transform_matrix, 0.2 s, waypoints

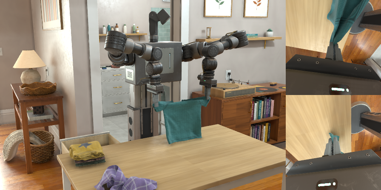R 394 -181 1039, 0 5 -100, -100 0 0, 3. L 391 188 1039, -1 -5 -100, -100 0 1, 3. Base. Camera 1830 -1005 1445, -87 45 -21, 46 89 -1
right matrix: 0.003 -1.000 -0.003 0.394 -0.999 -0.003 0.046 -0.181 -0.046 0.002 -0.999 1.039; gripper: 0.003
left matrix: 0.000 -1.000 -0.006 0.391 -0.999 0.001 -0.051 0.188 0.051 0.006 -0.999 1.039; gripper: 0.003
base: 0.000 0.000 0.000

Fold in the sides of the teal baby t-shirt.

right matrix: 0.004 -1.000 0.000 0.407 -0.994 -0.004 0.109 -0.181 -0.109 0.000 -0.994 1.069; gripper: 0.000
left matrix: 0.001 -1.000 -0.004 0.405 -0.995 -0.001 -0.102 0.187 0.102 0.004 -0.995 1.069; gripper: 0.001
